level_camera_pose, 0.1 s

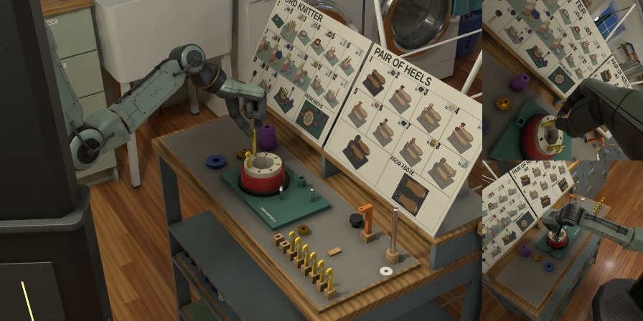R -21 1032 1656, 18 97 -18, 91 -9 40, 0, tips 20 48 148, 23 66 150, 8 54 76, -13 52 67. Base. Camera 1202, -3 56 83, 100 5 0
R495758664518597482591491540000t500500500i500500500m500500500r500500500 B500500500

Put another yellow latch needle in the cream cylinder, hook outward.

R495759664t502509497i501491497m500499501
